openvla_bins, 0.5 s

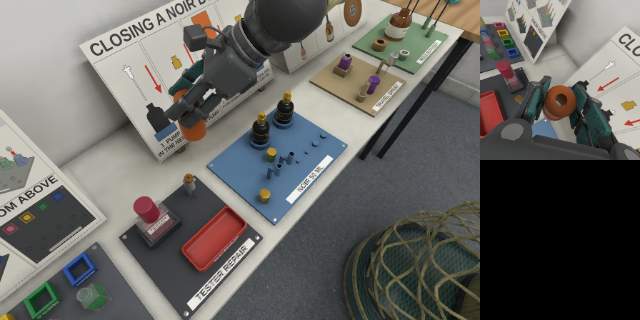R -98 -98 467, -70 41 58, -3 -83 56, 43. Base. Camera 524, -2 -56 -83

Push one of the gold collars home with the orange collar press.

210 94 149 128 135 138 75 128 128 128
